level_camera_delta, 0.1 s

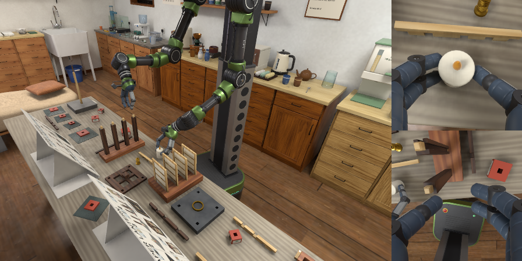R -345 561 1111, -2 99 -15, -68 10 73, 33, tips 0 -25 146, 12 25 147, -12 25 147. L -163 755 965, -46 75 -48, -72 0 69, 32, tips 0 25 145, 12 -24 147, -12 -24 147. Base. Camera 795, 2 54 84, 100 -4 0

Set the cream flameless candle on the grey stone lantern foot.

R501492487491500513501t500500500i500500500m500500500 L501460501499503501485t500494498i500505499m500505499
